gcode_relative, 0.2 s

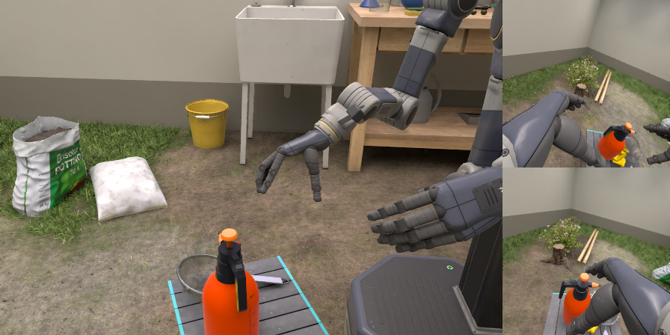R 453 199 725, 12 46 -88, 98 7 17, 96, tips 15 -12 123, 21 101 126, 4 107 126, -12 106 122, -27 102 103. L 289 416 837, 58 -56 -59, -71 -71 -2, 96, tips 15 12 123, 21 -106 124, 4 -106 125, -13 -107 122, -28 -104 102. Camera 451 955 1165, 9 -89 -45, -99 -11 0

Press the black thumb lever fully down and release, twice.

T1 G91 G1 X-23.1 Y-25.1 Z7.0
